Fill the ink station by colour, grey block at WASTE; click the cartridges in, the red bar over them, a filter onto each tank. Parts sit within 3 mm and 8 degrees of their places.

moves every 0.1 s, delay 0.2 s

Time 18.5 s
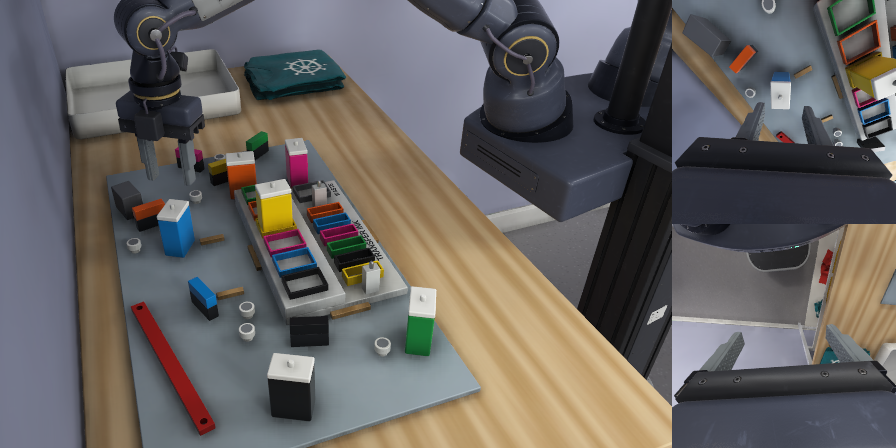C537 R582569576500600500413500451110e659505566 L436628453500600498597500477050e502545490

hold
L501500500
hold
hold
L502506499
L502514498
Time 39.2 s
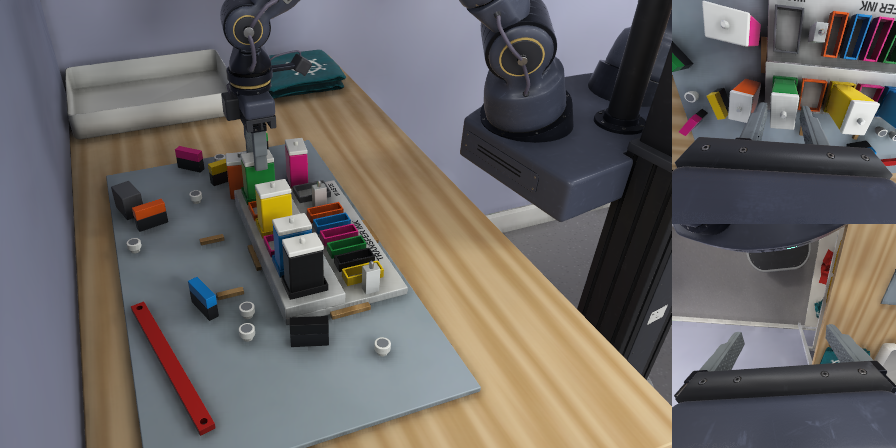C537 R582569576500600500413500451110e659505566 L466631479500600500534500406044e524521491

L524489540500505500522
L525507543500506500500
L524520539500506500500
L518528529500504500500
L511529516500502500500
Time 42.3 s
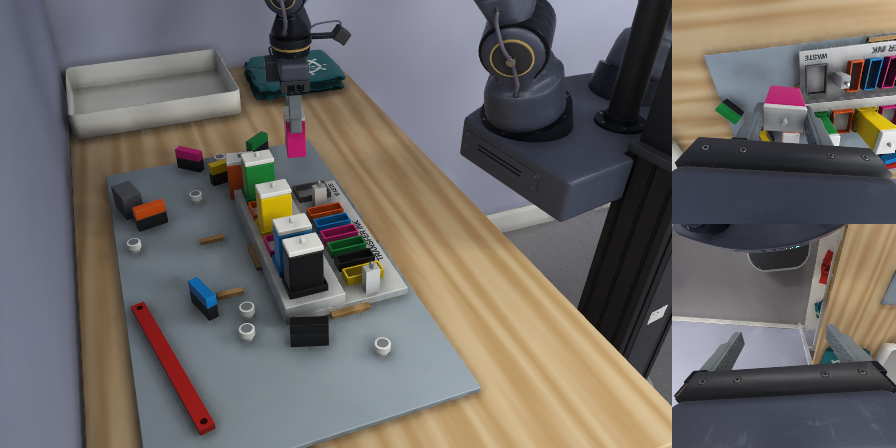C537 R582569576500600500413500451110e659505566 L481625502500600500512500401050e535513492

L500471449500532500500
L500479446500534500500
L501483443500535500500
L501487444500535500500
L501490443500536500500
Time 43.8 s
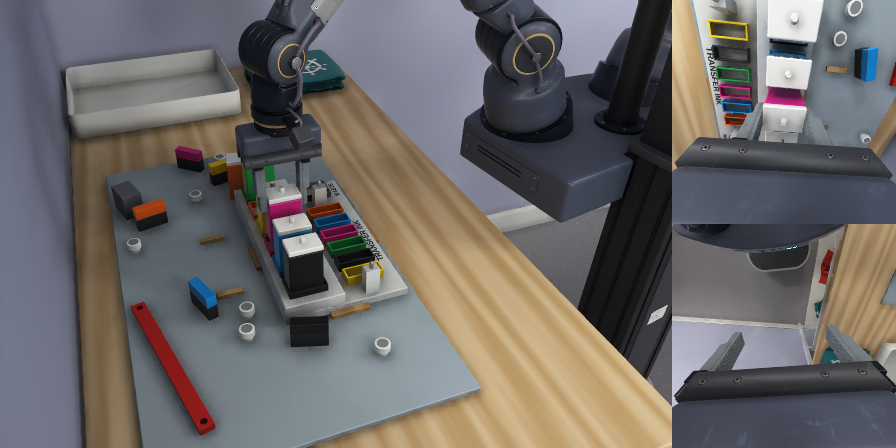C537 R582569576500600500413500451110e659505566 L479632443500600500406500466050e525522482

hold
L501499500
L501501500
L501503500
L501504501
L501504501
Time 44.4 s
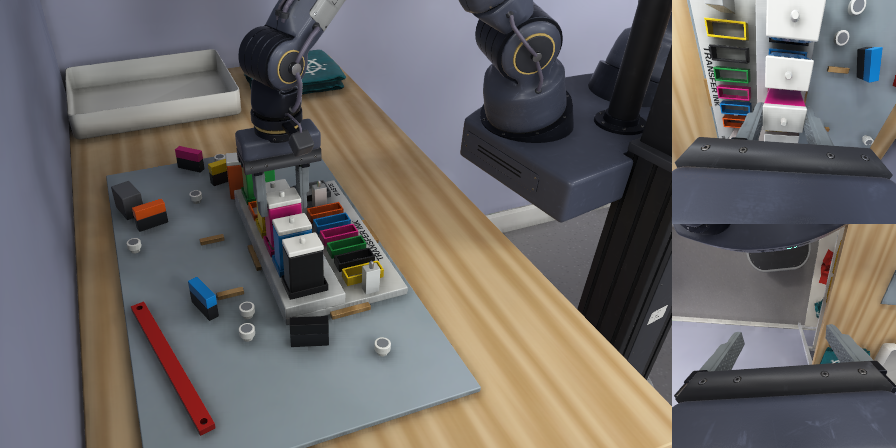C537 R582569576500600500413500451110e659505566 L479634443500600500406500466050e524523482

L501504500
L502504499
L501503500
L501502500500500501510
L501500500
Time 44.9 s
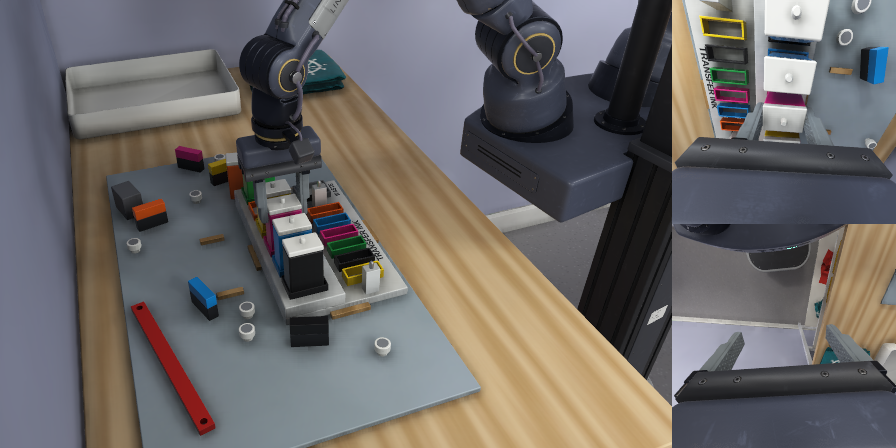C537 R582569576500600500413500451110e659505566 L479636443500600500406500466050e522524481

L502499500500500500500
L501499500
hold
hold
hold
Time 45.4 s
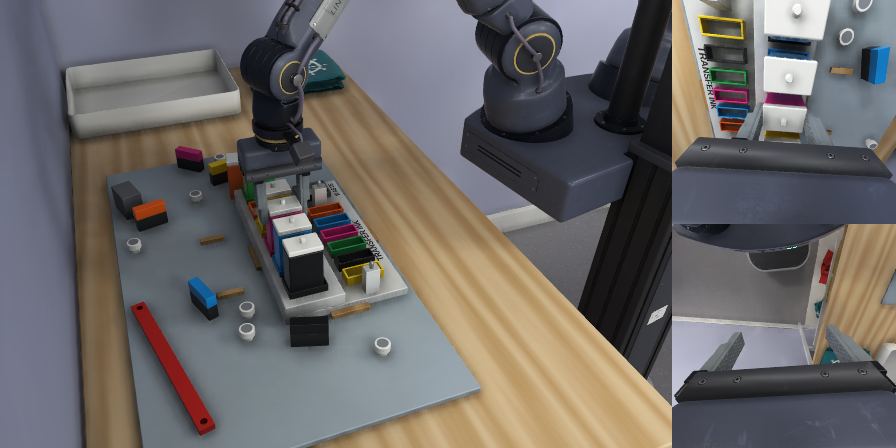C537 R582569576500600500413500451110e659505566 L479637443500600500406500466050e522524481

hold
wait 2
L501486500
L500473503
L494467515500502500500
L487469530500503500500
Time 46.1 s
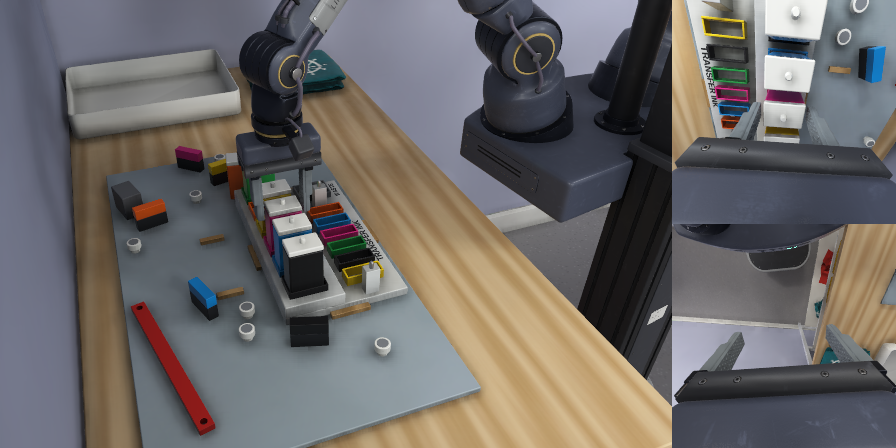C537 R582569576500600500413500451110e659505566 L479633443500600500406500466060e523523482

L481482542500504500500
L478496549500505500506
L476503552500505500500
L475505553500506500500
L476506552500506500500
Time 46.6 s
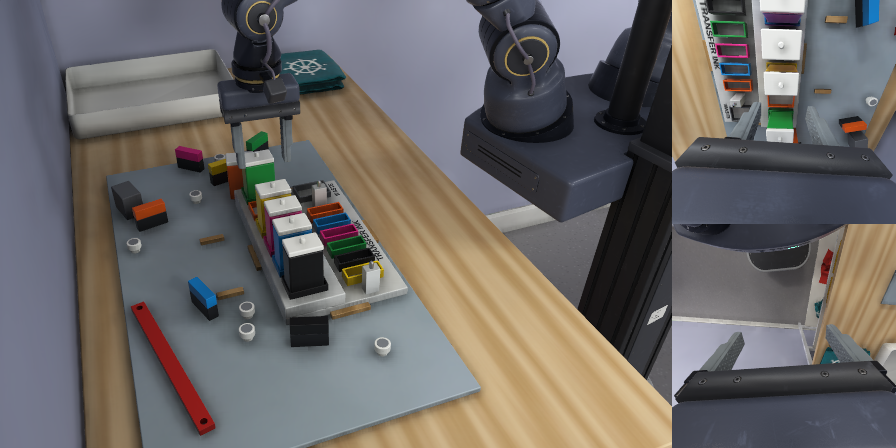C537 R582569576500600500413500451110e659505566 L470624464500600500404500473060e529518487

L478507550501505500500
L482514542501504500500
L486520531500503501500
L493518517500502501500
L499511506
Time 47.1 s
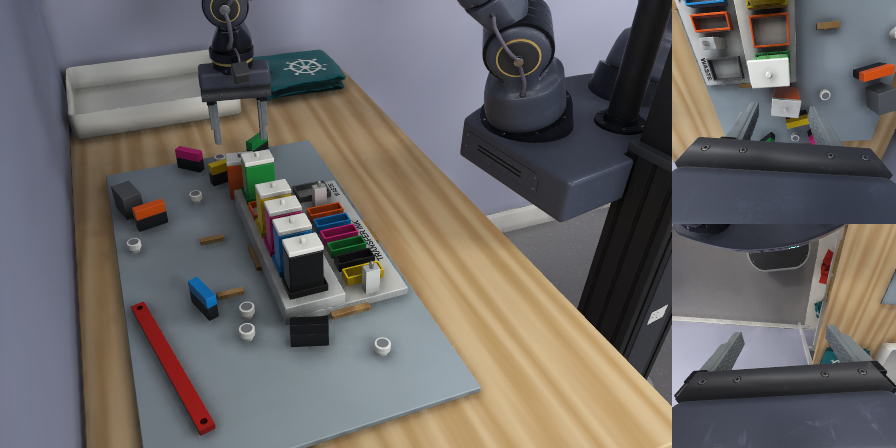C537 R582569576500600500413500451110e659505566 L458630490501600500402501482066e521523494

L501504500
hold
hold
hold
L502506500
L502514500
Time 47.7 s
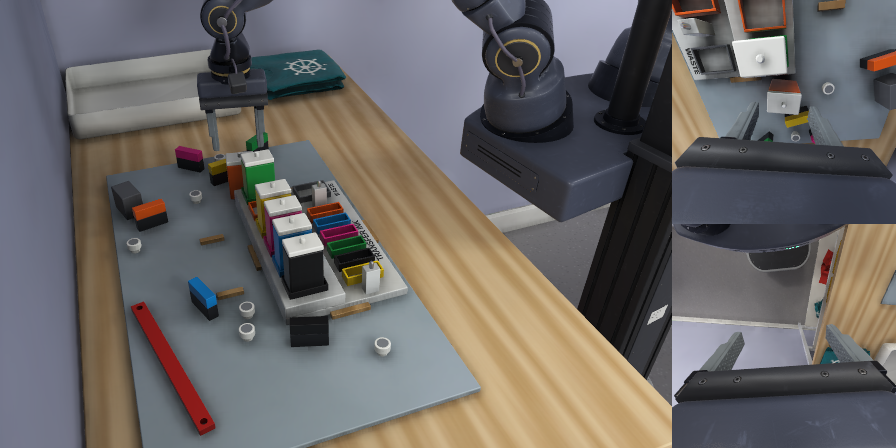C537 R582569576500600500413500451110e659505566 L456634493500600500401500483066e517526496

L501519499
L501521499
L501516500
L502511500
L502505500
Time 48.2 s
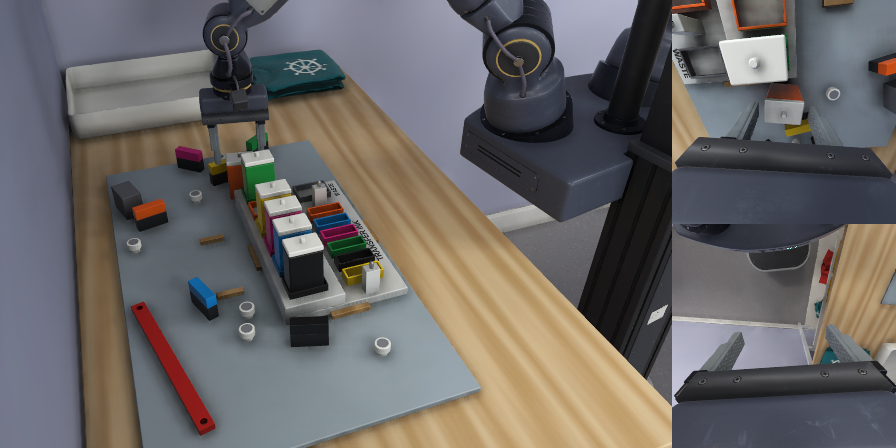C537 R582569576500600500413500451110e659505566 L457642493500600500402500483066e513529497

hold
hold
L501499499500500500478
hold
hold
hold
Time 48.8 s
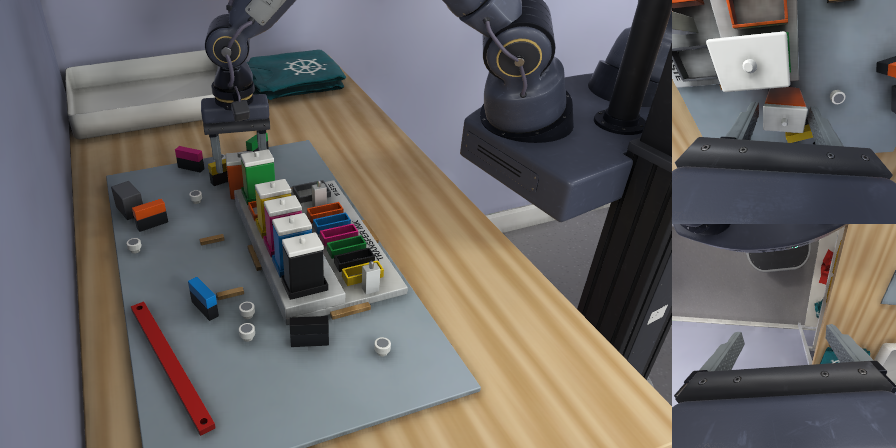C537 R582569576500600500413500451110e659505566 L457646493500600500401500483066e512531497

hold
hold
L501496500
L501486500
L501474500500500500490
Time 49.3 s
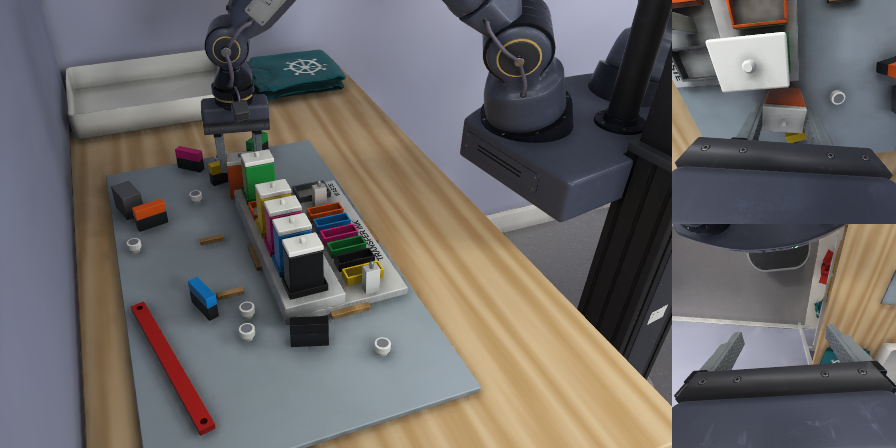C537 R582569576500600500413500451110e659505566 L457646493500600500401500483050e512531497

L501458500500499500500
L502447499
L505444493500498500500
L509447486500497500500
L515456474500495500500
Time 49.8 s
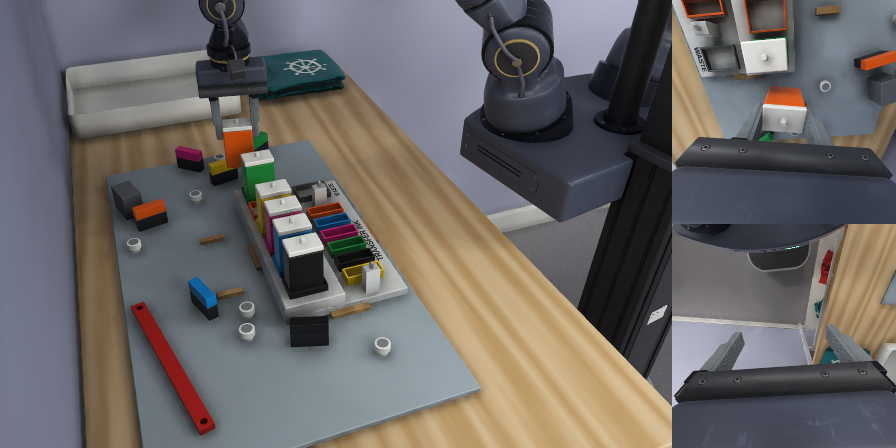C537 R582569576500600500413500451110e659505566 L457626493500600500402500482050e520523496

L521469464500494500500
L525485457500493500500
L525504457500493500500
L520526467500494500500
L513541479500496500500
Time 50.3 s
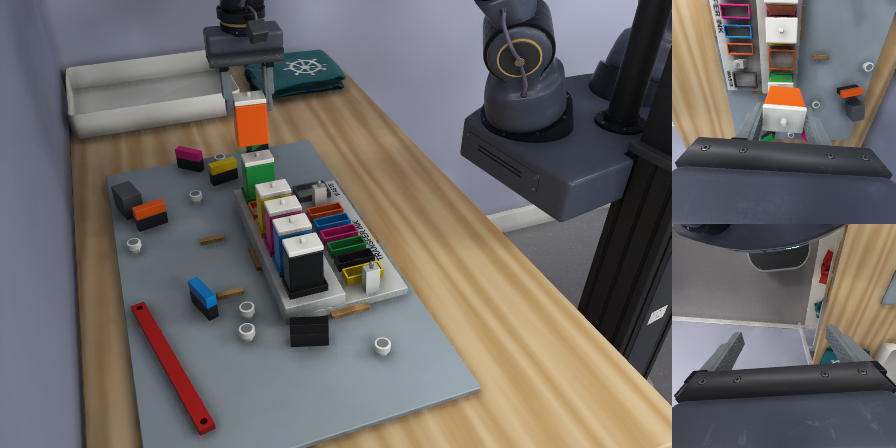C537 R582569576500600500413500451110e659505566 L466610475500600500404500471050e534515490

L507544490500498500500
L503539497
L502526500
L501513500
L501504500
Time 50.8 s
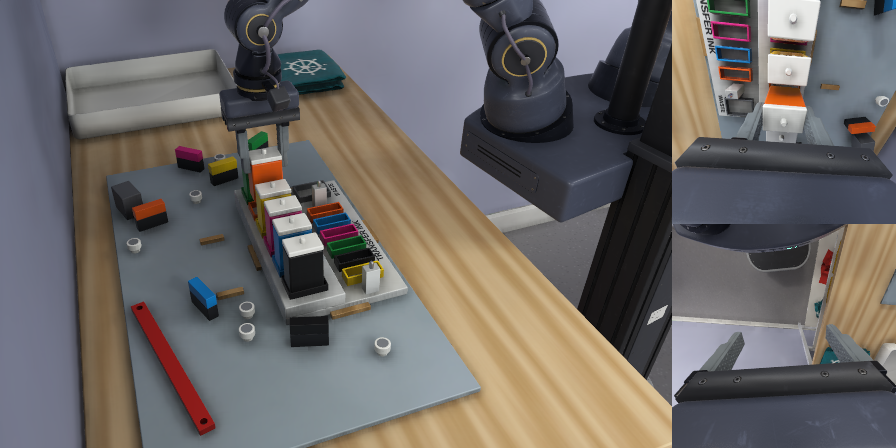C537 R582569576500600500413500451110e659505566 L471631467500600500406500466050e526519489

hold
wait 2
L501500500500499500500
L501502500
L501504500
L502504500
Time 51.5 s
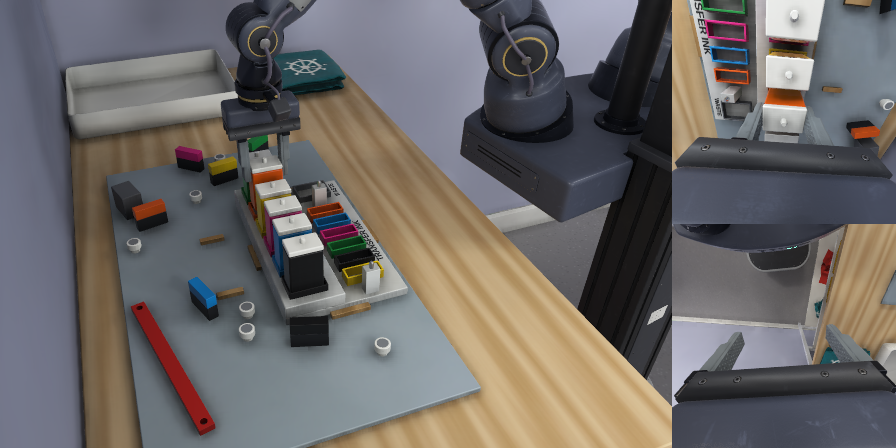C537 R582569576500600500413500451110e659505566 L471633467500600500406500466050e524521489

L502504500
L501504500
L501504500
L501502500
L501500500500500500510
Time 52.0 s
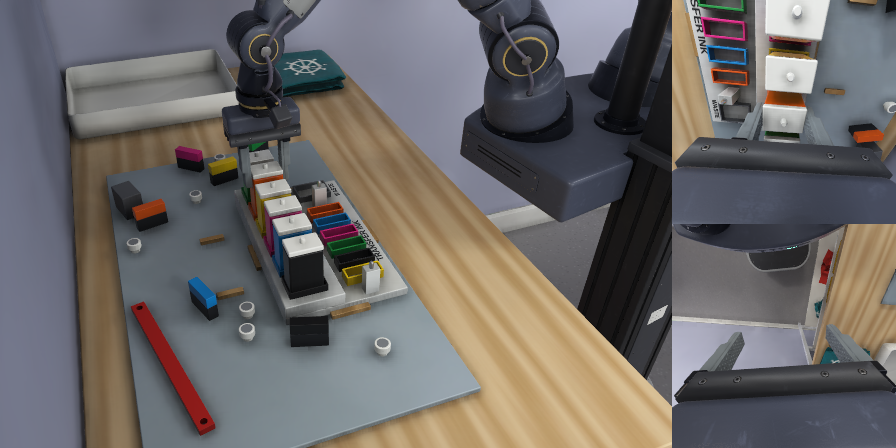C537 R582569576500600500413500451110e659505566 L471636467500600500406500465050e522522489

hold
hold
hold
hold
hold
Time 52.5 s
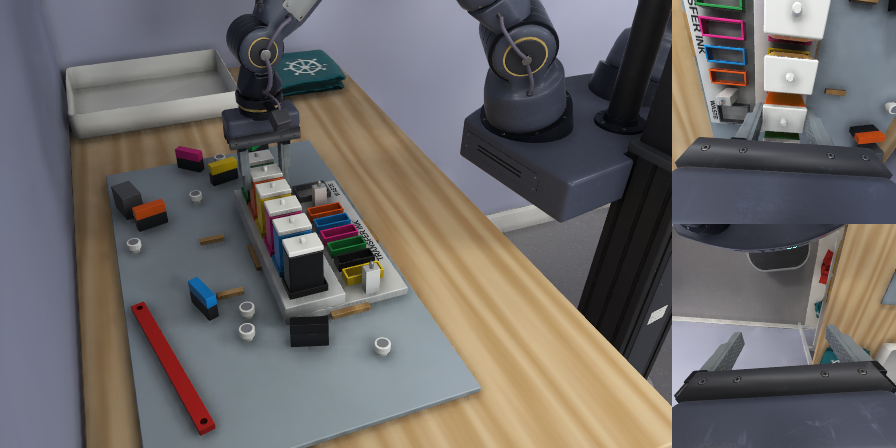C537 R582569576500600500413500451110e659505566 L471637467500600500406500465058e522523489

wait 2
L502487499
L501473499500499500500
L499457500500496501500
L494451502500490502500
L480467504501480503500
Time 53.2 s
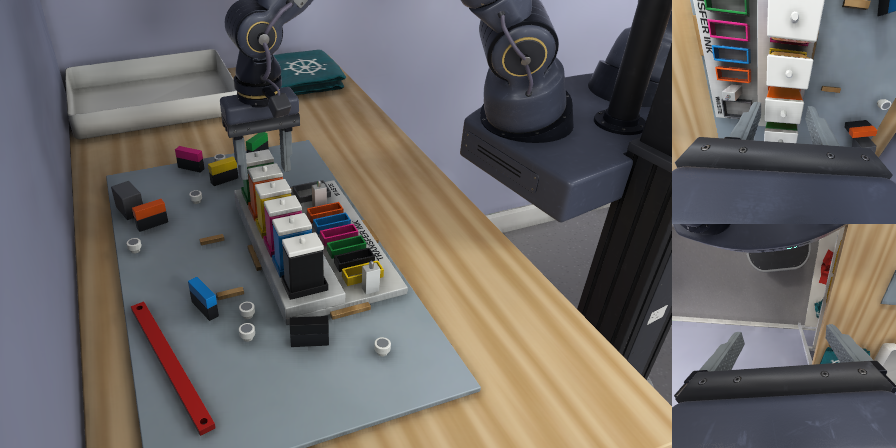C537 R582569576500600500413500451110e659505566 L471629467500600500407500464060e525520489

L466491507501470504503
L458507509501466505500
L457514509501465505500
L458516508502465506500
L460515508502466506500
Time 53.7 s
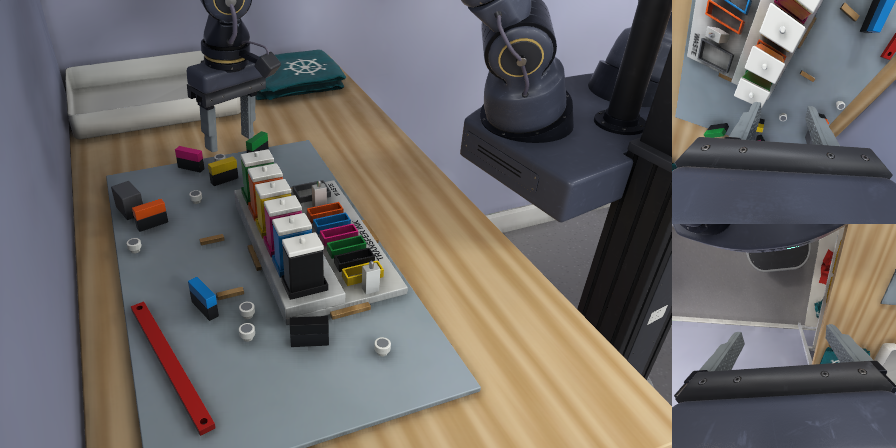C537 R582569576500600500413500451110e659505566 L455620470493600500434495425060e525520491

L460515508501466506500
L459516508501465506500
L460515507501465506500
L460515507501465506500
L460515506502465506500
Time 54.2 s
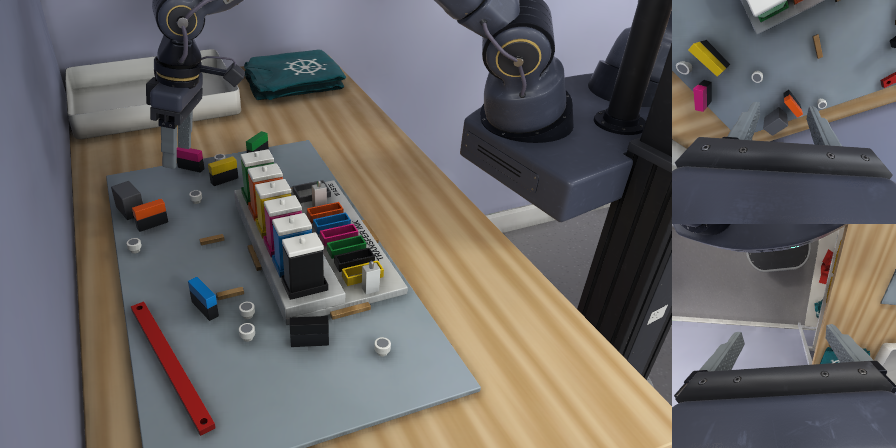C537 R582569576500600500413500451110e659505566 L432630475484599495494494400063e509534499

L461516506502466506500
L465519505501469505500
L472521505501474504500
L484518503501484503500
L495510500
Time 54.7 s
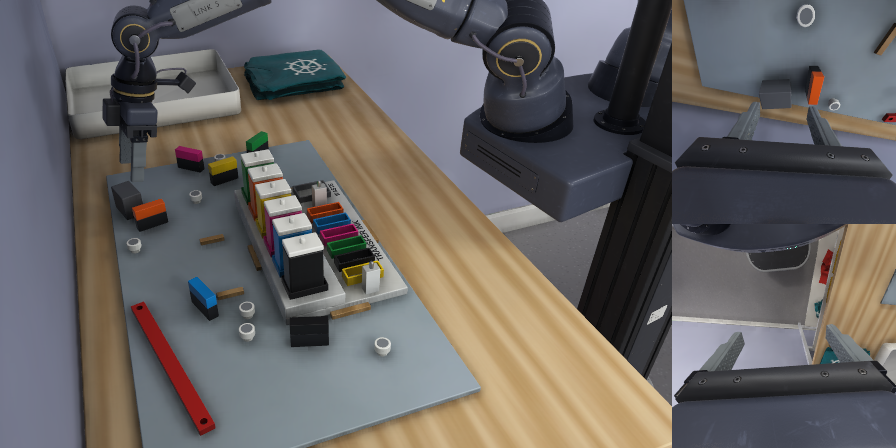C537 R582569576500600500413500451110e660505566 L411640479482597486553498416063e496557506

L500503500500499501500
hold
hold
hold
hold
hold
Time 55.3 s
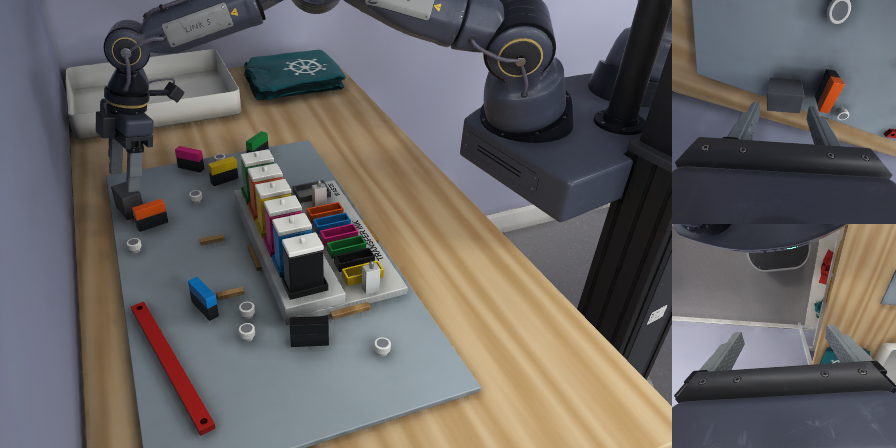C537 R582569576500600500413500451110e660505566 L408644480481597485561499421063e493566506

L502498499
hold
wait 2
L501505499
L501512499
L501516499500500501500
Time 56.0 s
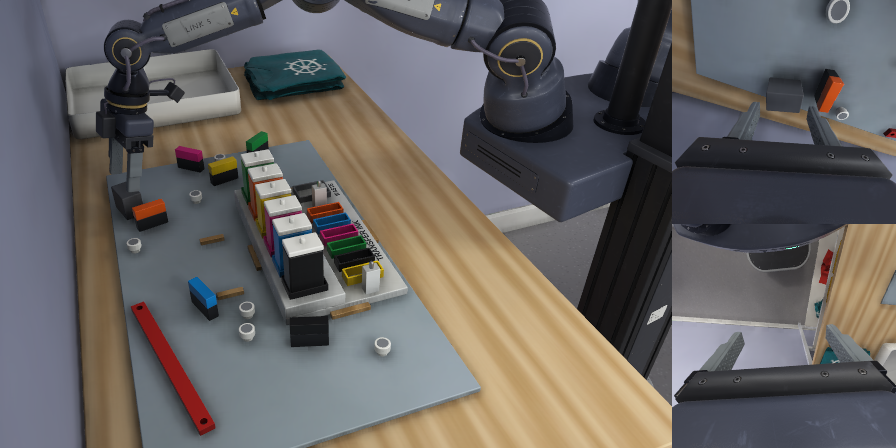C537 R582569576500600500413500451110e660505566 L408644480481597485561500421063e493566506

L501516500
L501514500
L501509500500501500482
L501503500
hold
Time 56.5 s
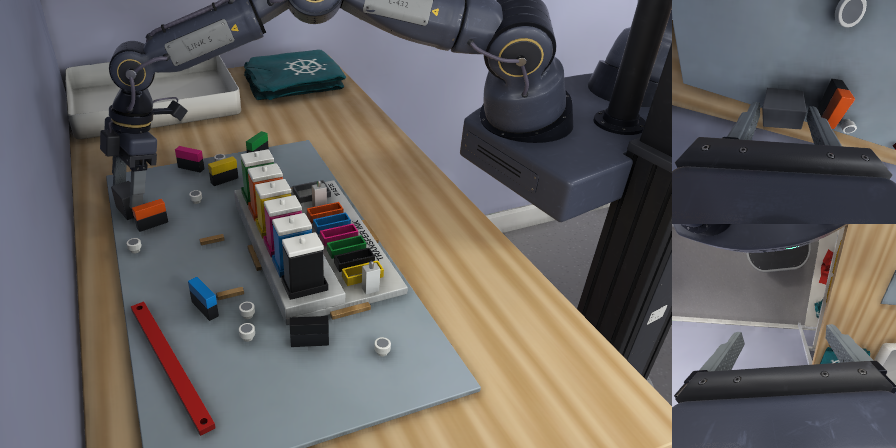C537 R582569576500600500413500451110e660505566 L407653480481597485561500421063e492570506

L502499500
L502497500
L502487500500499500500
L504473500500498500500
L512459501500494500490e510470511
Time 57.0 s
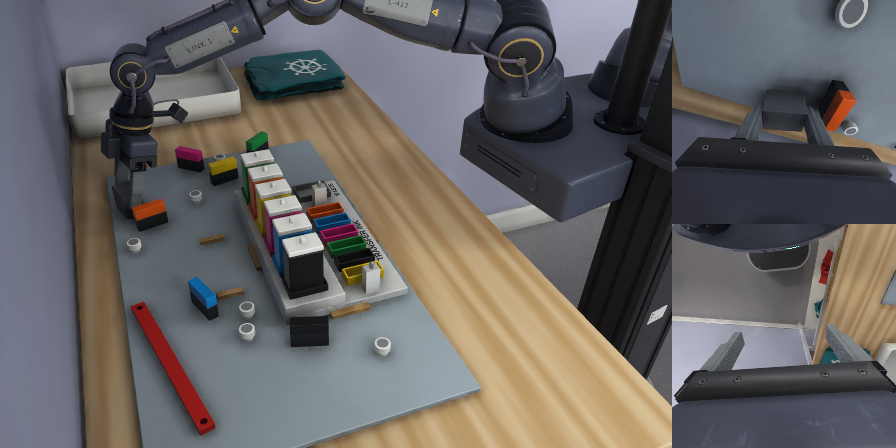C537 R582569576500600500413500451110e660505566 L408653480481597485561500420051e491571506

L522452501500489500500e514460516
L533452503500485500500
L542461503500481500500
L549468504500479500500
L553474505500478499500
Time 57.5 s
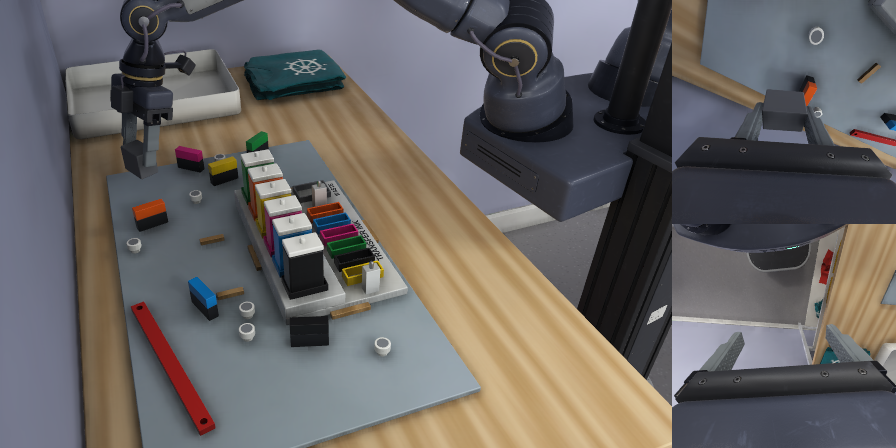C537 R582569576500600500413500451110e660505566 L418631481483597482574500433051e498552512

L556479505500476499500
L557483506500475499500
L558486506499476500500
L559489506499476500500e534476515
L559494506500475499500e532481515
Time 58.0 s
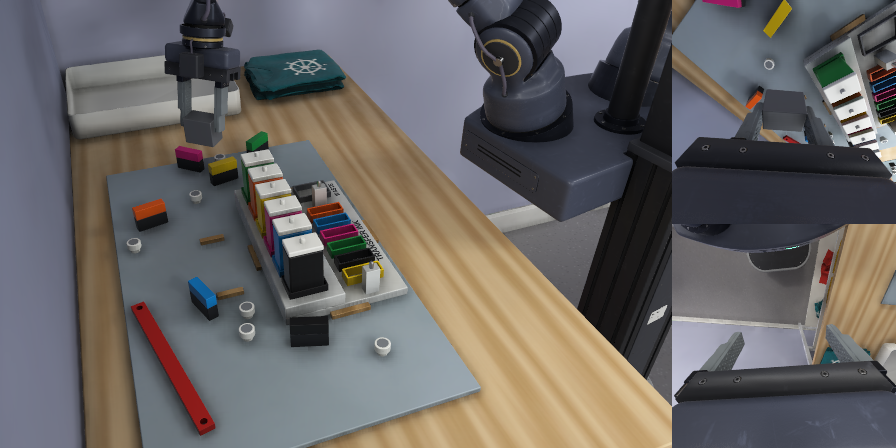C537 R582569576500600500413500451110e659505566 L447619483492597477596501471051e516530521

L558501506500475499500
L555512506500477499500
L551523506500479500500
L540536504499481500500
L528544503500486500500
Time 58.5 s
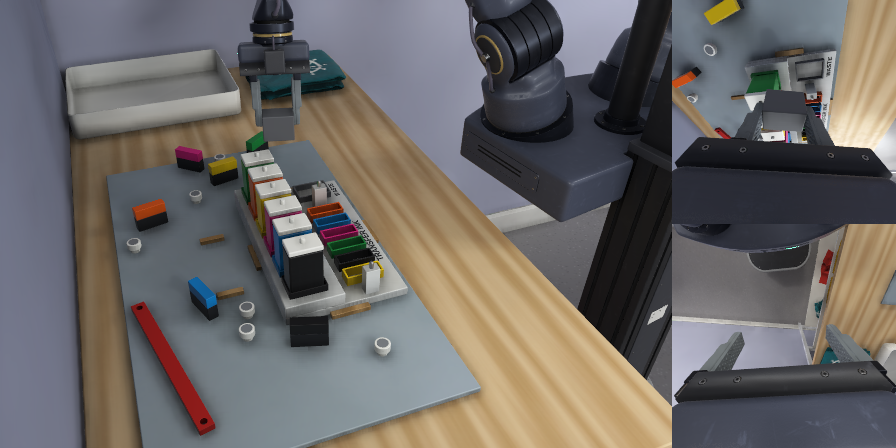C537 R582569576500600500413500451110e659505566 L478621486504597476599500515051e533519527

L516545501500491500500
L507538500500495500500
L503526500
L501513500
hold
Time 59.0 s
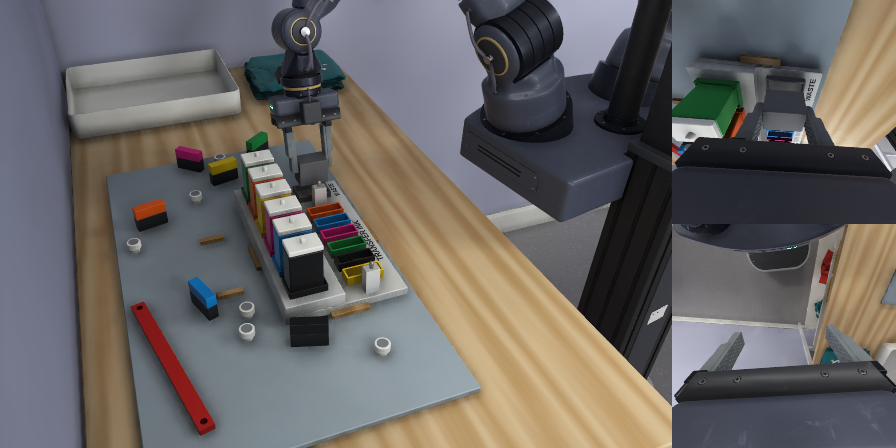C537 R582569576500600500413500451110e659505566 L489644487509597476594500535051e525527533

L501500500
hold
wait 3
L501501499
L501504499501500500500
L501505500
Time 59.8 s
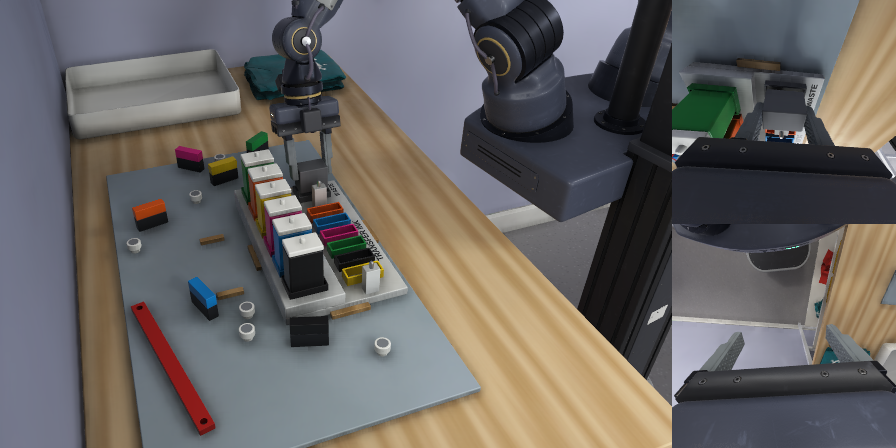C537 R582569576500600500413500451110e659505566 L488646487509597477594500534051e523529533

L501504500
L501504499
L501504499
L501503500
L501502500500500500511
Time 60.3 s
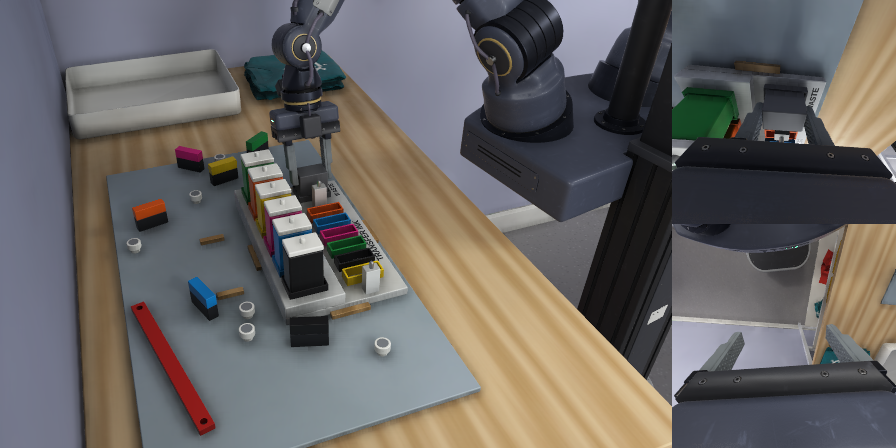C537 R582569576500600500413500451110e659505566 L488649487509597477594500535051e521531533

hold
L502499500
hold
hold
hold
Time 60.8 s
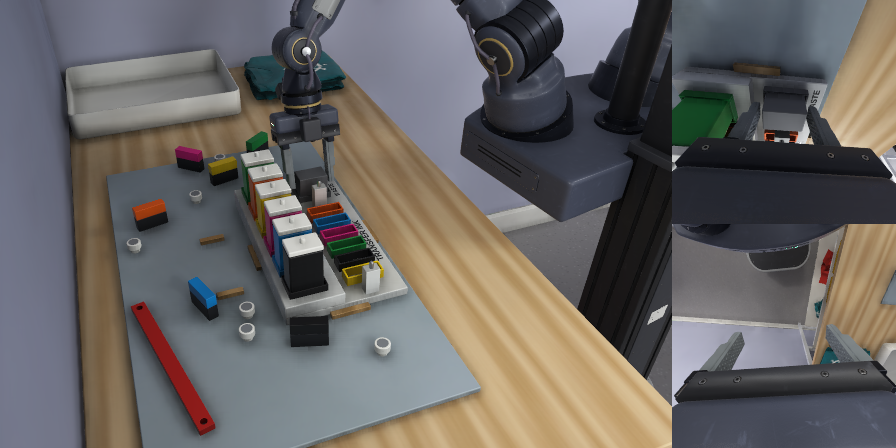C537 R582569576500600500413500451110e659505566 L488650487509597477594500534062e520532533

L501486500
L501472500
L500457500501502501500
L496448502501504500506
L484452508502508500500
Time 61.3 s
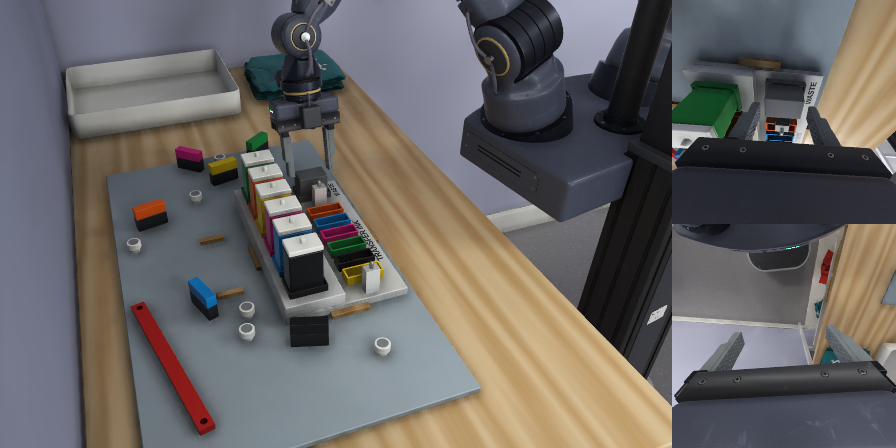C537 R582569576500600500413500451110e659505566 L488642487509597477594500534062e524528533

L468463514504512500500
L455482519505515500500
L450500522505517500500
L448511524506518500500
L448515524507517500500
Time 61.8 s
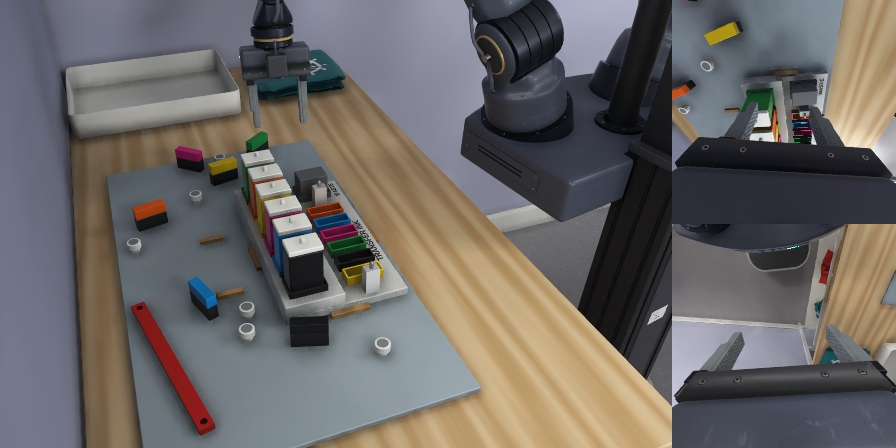C537 R582569576500600500413500451110e659505566 L473624495504598483599498514068e532520528

L449516523506517500500
L450517523506517501500
L449519524507517501500
L451520523507517501500
L461523518505514501500
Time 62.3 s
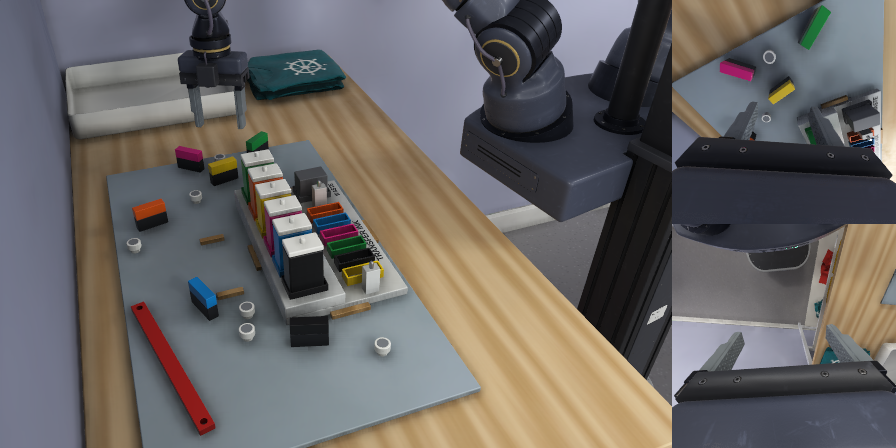C537 R582569576500600500413500451110e659505566 L444633508501600493598497481068e514536527

L472526513504510501500
L486522507502506501500
L496513502501502501500
L500504501
hold
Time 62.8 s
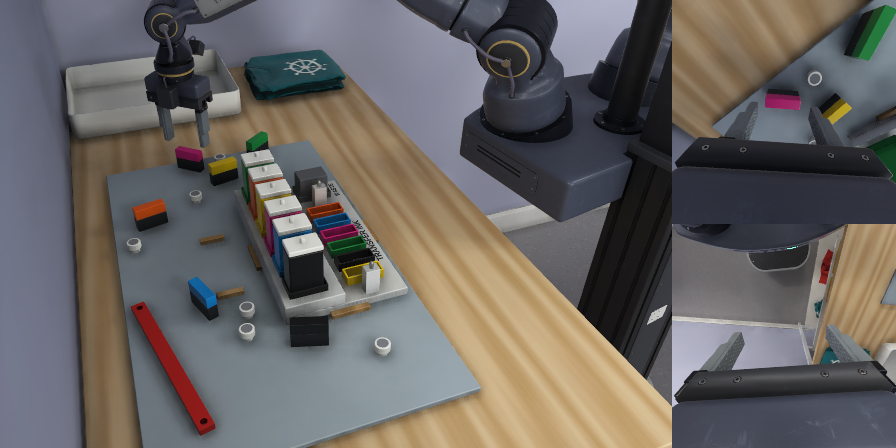C537 R582569576500600500413500451110e660505566 L428645516501600500593499462068e500555524

hold
L501505499
L501511499
L501515500
L501514500
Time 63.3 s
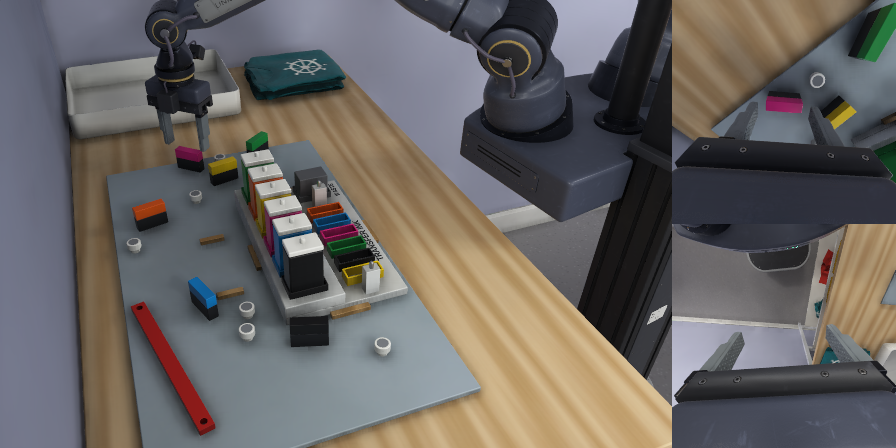C537 R582569576500600500413500451110e660505566 L428647516500600500593500463068e499556524

L502512500
L502508500500500500471
hold
hold
L501499499
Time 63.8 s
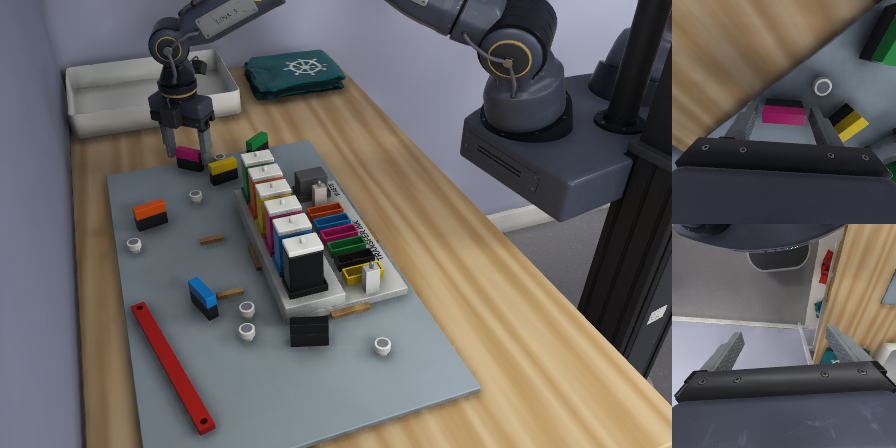C537 R582569576500600500413500451110e660505566 L428654516500600500593500463068e498560524

hold
hold
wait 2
L502497500
L502487500
L503473498500499500500
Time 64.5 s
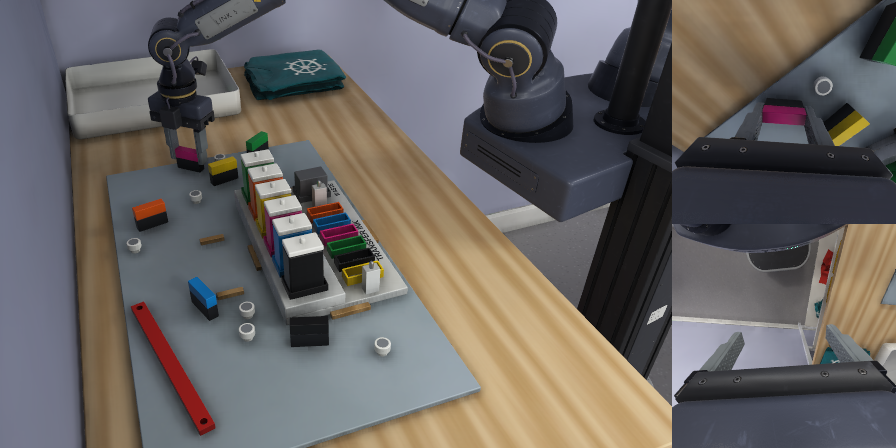C537 R582569576500600500413500451110e660505566 L428654516500600500593500463051e498561524

L508459494500497500500e511475502
L516452489500495500500
L525453481500493500500
L532460474500491500500
L537468469500489500500
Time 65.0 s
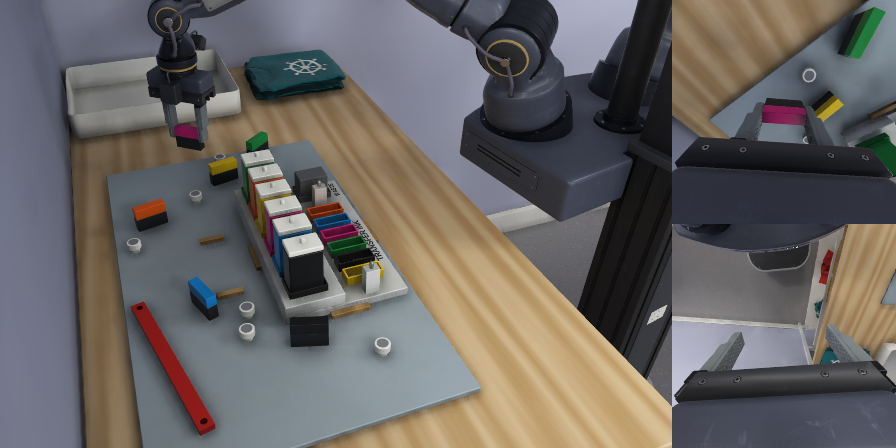C537 R582569576500600500413500451110e660505566 L431638513500600500594500467051e503549524

L541476466499489499500
L543482465499489499500
L543486465500488500500
L544490465500488500500
L545492463500488499500
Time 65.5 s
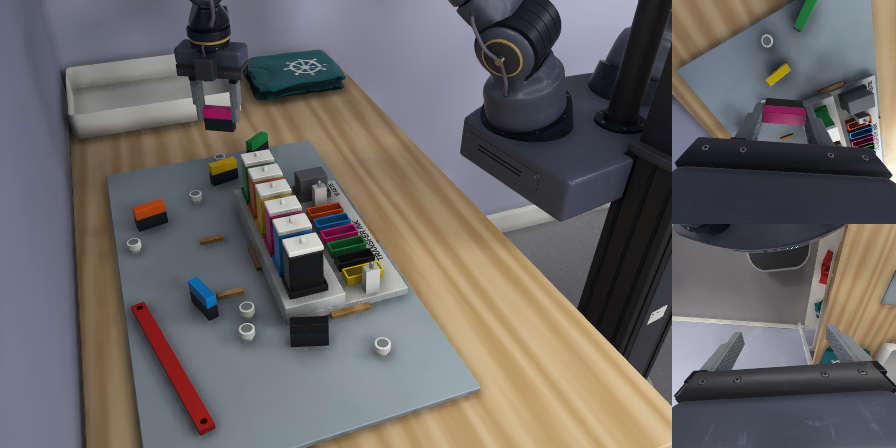C537 R582569576500600500413500451110e659505566 L451623496500600500599500486051e517528518

L546494463500488499500
L545495464499488500500
L544499464499488500500
L544504464500489500500e518491482
L544511465500488500500e511495485
